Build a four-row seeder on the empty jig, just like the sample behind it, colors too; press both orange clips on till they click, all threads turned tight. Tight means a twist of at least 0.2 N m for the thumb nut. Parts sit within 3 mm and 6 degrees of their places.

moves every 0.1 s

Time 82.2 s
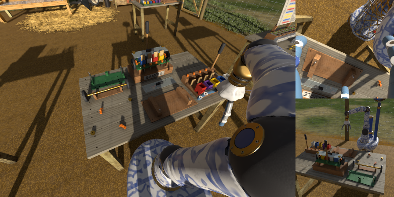C550 R574603325501600500407501464142t500418647i571541647m429541647e530532256

hold
R500497500
R500491500e500492500
R500484500e500483500
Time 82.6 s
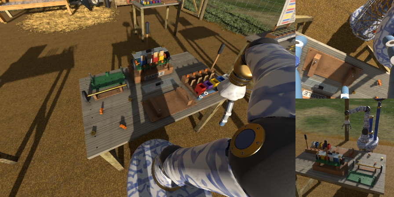C550 R574603325501600500407501464142t500418647i571541647m429541647e530533256

R500477500e500478500
R500474500e500478500
R500474500e500478500
R500477500e500478500
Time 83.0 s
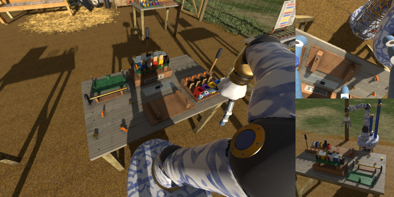C550 R574601325501600500407501464142t500418647i571541647m429541647e530533256

R500479500e500478500
R500479500e500479500
R500479500e500479500
R500483500e500479501
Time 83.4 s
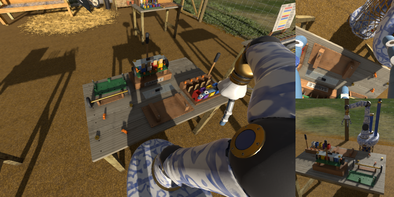C550 R574602325501600500407501464142t500418647i571541647m429541647e530533256

R500489500e500482501
hold
hold
hold
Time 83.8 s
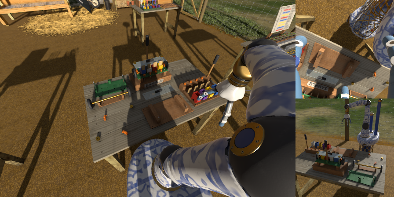C550 R574603325501600500407501464142t500418647i571541647m429541647e530532256

hold
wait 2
B499503498
B497506496
B496509494
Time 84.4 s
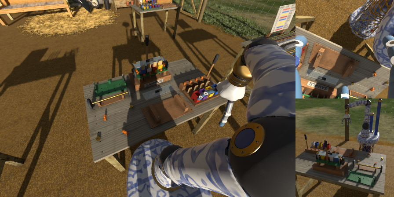C550 R574603325501600500407501464142t500418647i571541647m429541647e530532256

B495512492
B493515489
B492519487
B491522485
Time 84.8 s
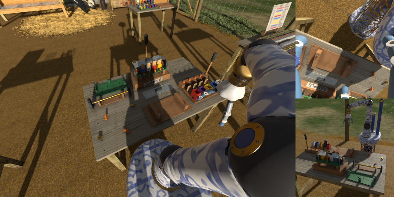C550 R573603325501600500407501464142t500418647i571541647m429541647e530532256

B490525483
B488527482
B487530480
B486533478
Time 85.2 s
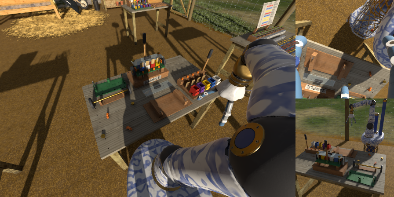C550 R573603325501600500407501464142t500418647i571541647m429541647e530532256

B486535476
B485537475
B484539474
B483541473
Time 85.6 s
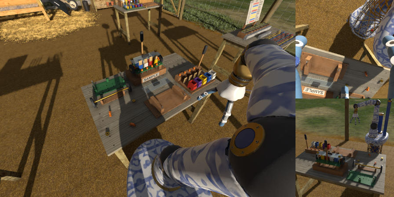C550 R574603325501600500407501464142t500418647i571541647m429541647e530532256

B482543471
B482544470
B481545470
B481545470
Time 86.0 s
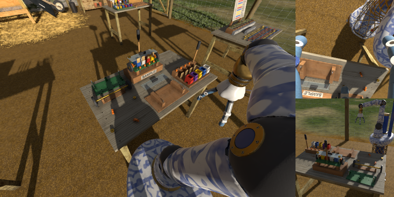C550 R574603325501600500407501464142t500418647i571541647m429541647e530532256

B481546469
B482546468
B481547468
B481546469
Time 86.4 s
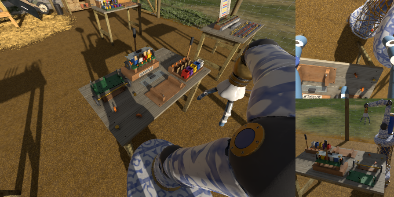C550 R574603325501600500407501464142t500418647i571541647m429541647e531532256

B481547469
B482545470
B482544470
B482544470
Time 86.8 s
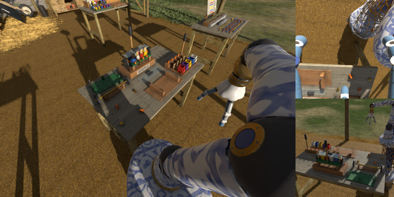C550 R574603325501600500407501464142t500418647i571541647m429541647e530532256

B482542472
B483540473
B484538474
B485537475
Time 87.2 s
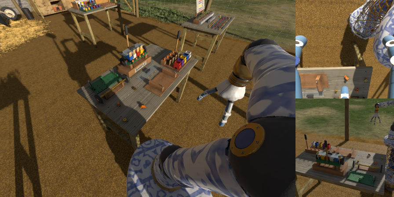C550 R574603325501600500407501464142t500418647i571541647m429541647e530532256

B485535477
B486532478
B488529480
B489527482
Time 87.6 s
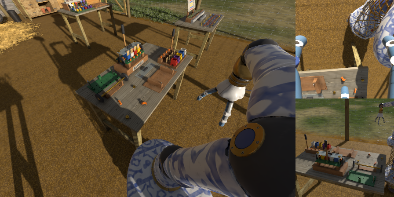C550 R573603325501600500407501464142t500418647i571541647m429541647e530532256

B490524484
B491521486
B492518488
R500500501 B493515490
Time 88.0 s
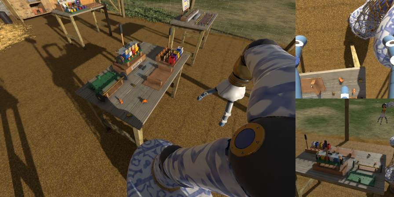C550 R574603325501600500407501464142t500418647i571541647m429541647e530532256

B495512492
B497508494
B498505497
B499502499
